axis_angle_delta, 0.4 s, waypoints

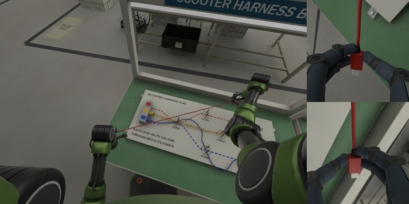R 580 -594 136, 39 9 -92, 87 30 40, 12, tips 0 -22 144, 12 5 145, -12 9 146. L 384 221 132, 59 12 -80, -79 -14 -60, 11, tips 0 14 144, 12 -11 146, -12 -17 146. Base. Camera 111 1 901, 53 -3 -85, -5 -100 0

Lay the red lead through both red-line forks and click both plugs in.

right position: -0.3 -0.5 -0.2; rotation: 0.62 -0.74 -0.26 0.4; gripper: 0.0; thumb: 0.0 1.9 -0.8; index: 0.0 -1.2 -0.7; middle: 0.0 -1.6 -0.7
left position: -0.2 -0.3 0.1; rotation: 0.99 0.00 -0.16 0.5; gripper: 0.0; thumb: 0.0 -1.9 -0.9; index: 0.0 1.6 -0.7; middle: 0.0 1.6 -0.7
base: -0.2 -0.1 -0.1
